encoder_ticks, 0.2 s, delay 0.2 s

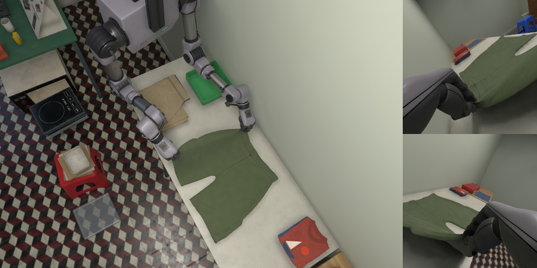R joints -5 -2 120 8 -66 7, 475 -221 205, 20 25 -95, 98 -8 18, 0, tips 13 37 124, 21 50 125, 5 50 125, -11 47 122, -28 48 109. L joints 13 -7 79 14 -48 -22, 583 163 84, 15 -13 -98, -94 28 -19, 0, tips 12 -36 124, 20 -48 125, 5 -51 127, -11 -47 122, -28 -49 110. Torso joints 598. Base. Camera 850 -522 1641, -24 29 -93, 68 73 6
1987,2024,3417,2142,1293,2132,0,13,37,124,21,50,125,5,50,125,-11,47,122,-28,48,109,2198,1974,2948,2209,1500,1800,0,12,-36,124,20,-48,125,5,-51,127,-11,-47,122,-28,-49,110,598,0,0,2048

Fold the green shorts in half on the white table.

2034,2038,3398,2148,1277,2142,0,22,83,95,19,23,110,5,36,118,-11,47,122,-29,48,109,2199,1975,2958,2220,1502,1798,0,22,-83,95,18,-21,110,5,-35,117,-11,-47,122,-29,-48,110,598,0,0,2048
